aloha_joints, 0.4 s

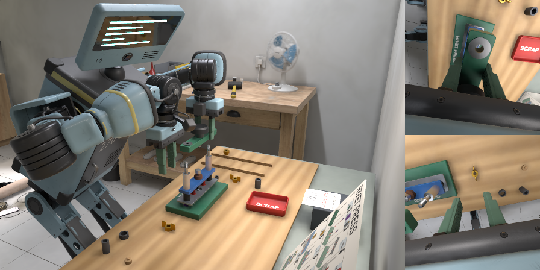R joints 134 55 -82 120 107 -103 75, 425 -246 1008, 0 0 -100, -14 -99 0, 37. L joints 140 10 -88 91 -71 94 -17, 459 -20 1023, 1 0 -100, 99 -16 1, 34. Torso joints 353. Base. Camera 774 -1002 1390, -29 90 -33, 95 31 -1
[2.447, 0.176, -1.537, 1.591, -1.247, 1.649, -0.295, 0.30, 2.346, 0.960, -1.423, 2.086, 1.861, -1.795, 1.311, 0.33, 0.353, 0.000, 0.000, 0.000]

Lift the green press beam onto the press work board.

[2.439, 0.417, -1.557, 1.736, -1.257, 1.653, -0.392, 0.01, 2.341, 0.720, -1.426, 2.003, 1.856, -1.760, 1.327, 0.33, 0.354, 0.000, 0.000, 0.000]
